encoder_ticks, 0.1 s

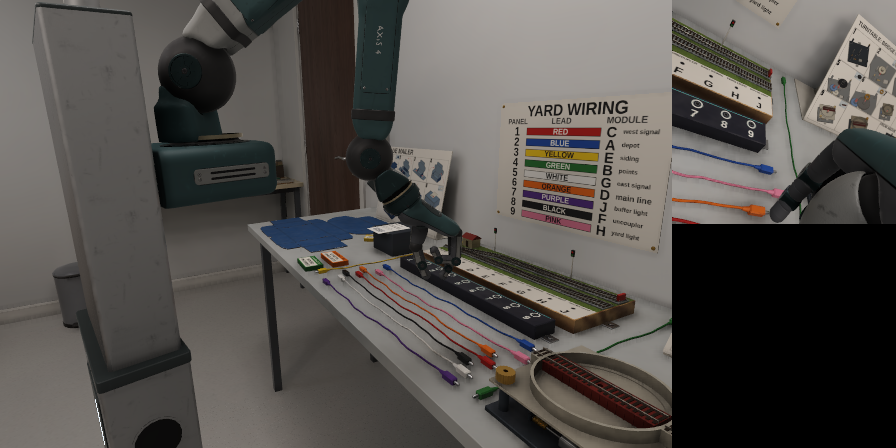R joints 38 44 142 -42 5, 367 -214 149, 2 5 -100, 75 -66 -2, 6, tips 15 32 124, 16 61 125, 6 44 74. Torso joints 812. Base. Camera -174 -684 417, 56 79 -24, 81 -59 -4
2476,2546,3665,1571,2106,6,15,32,124,16,61,125,6,44,74,812,0,0,2048

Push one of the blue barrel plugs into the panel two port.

2407,2601,3686,1465,2228,6,16,32,124,16,62,125,6,44,74,812,0,0,2048
